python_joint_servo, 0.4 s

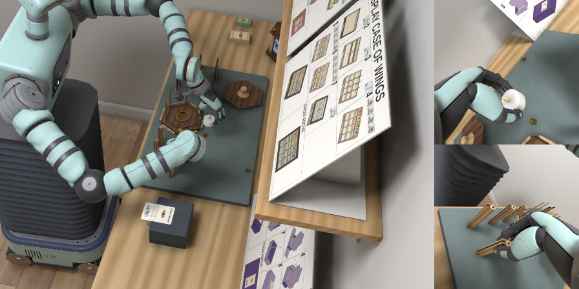R joints 62 49 -32 82 148 -125 -32, 507 -200 919, -1 0 -100, -47 88 1, 9, tips 13 28 105, 19 45 105, 5 53 106. L joints 108 30 -88 78 93 -76 90, 603 -38 956, -6 1 -100, -98 17 6, 34, tips 13 -15 104, 20 -62 105, 5 -62 105. Torso joints 204. Base. Camera 636 -1214 2199, 0 65 -76, 99 10 9
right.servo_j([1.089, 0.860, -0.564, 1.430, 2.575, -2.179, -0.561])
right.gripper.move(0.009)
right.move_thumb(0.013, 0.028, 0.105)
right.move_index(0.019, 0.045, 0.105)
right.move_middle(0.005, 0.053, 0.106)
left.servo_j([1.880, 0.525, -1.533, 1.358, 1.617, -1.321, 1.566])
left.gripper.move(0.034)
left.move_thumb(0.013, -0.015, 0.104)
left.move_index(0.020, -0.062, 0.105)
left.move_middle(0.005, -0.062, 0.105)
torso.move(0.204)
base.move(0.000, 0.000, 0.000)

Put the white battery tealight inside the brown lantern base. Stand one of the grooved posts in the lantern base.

right.servo_j([1.089, 0.860, -0.564, 1.427, 2.575, -2.180, -0.563])
right.gripper.move(0.000)
right.move_thumb(0.013, 0.032, 0.104)
right.move_index(0.019, 0.044, 0.105)
right.move_middle(0.005, 0.049, 0.105)
left.servo_j([2.000, 0.814, -1.617, 1.869, 1.687, -1.489, 2.037])
left.gripper.move(0.031)
left.move_thumb(0.013, -0.017, 0.105)
left.move_index(0.020, -0.061, 0.105)
left.move_middle(0.005, -0.061, 0.105)
